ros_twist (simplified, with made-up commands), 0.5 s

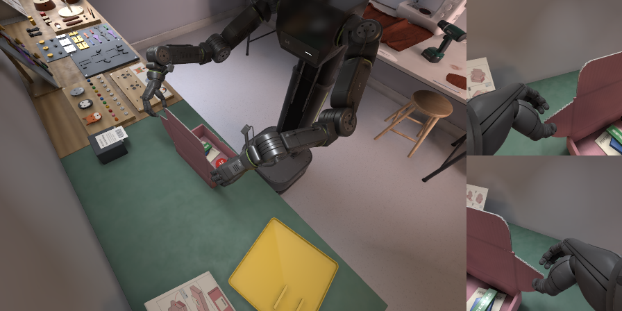R 703 -172 993, 0 53 -85, 100 1 0, 26, tips 13 20 105, 18 59 105, 4 59 105, -10 59 102, -23 61 92. L 700 173 994, 1 -53 -85, -100 -1 0, 26, tips 13 -20 104, 17 -58 105, 4 -59 105, -10 -59 102, -23 -61 92. Base. Camera 935 465 1629, -40 -40 -83, -74 67 4

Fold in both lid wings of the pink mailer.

right_twist: {linear: {x: -0.001, y: 0.020, z: -0.033}, angular: {x: 0.00, y: -0.01, z: 0.00}}
right_gripper: {position: 0.027}
right_thumb: {thumb_x: 0.000, thumb_y: 0.000, thumb_z: 0.000}
right_index: {index_x: 0.000, index_y: 0.000, index_z: 0.000}
right_middle: {middle_x: 0.000, middle_y: 0.000, middle_z: 0.000}
right_ring: {ring_x: 0.000, ring_y: 0.000, ring_z: 0.000}
right_little: {little_x: 0.000, little_y: 0.000, little_z: 0.000}
left_twist: {linear: {x: -0.002, y: -0.018, z: -0.033}, angular: {x: 0.00, y: -0.02, z: 0.00}}
left_gripper: {position: 0.026}
left_thumb: {thumb_x: 0.000, thumb_y: 0.000, thumb_z: 0.000}
left_index: {index_x: 0.000, index_y: 0.000, index_z: 0.000}
left_middle: {middle_x: 0.000, middle_y: 0.000, middle_z: 0.000}
left_ring: {ring_x: 0.000, ring_y: 0.000, ring_z: 0.000}
left_little: {little_x: 0.000, little_y: 0.000, little_z: 0.000}
cmd_vel: {linear: {x: 0.000, y: 0.000}, angular: {z: 0.000}}
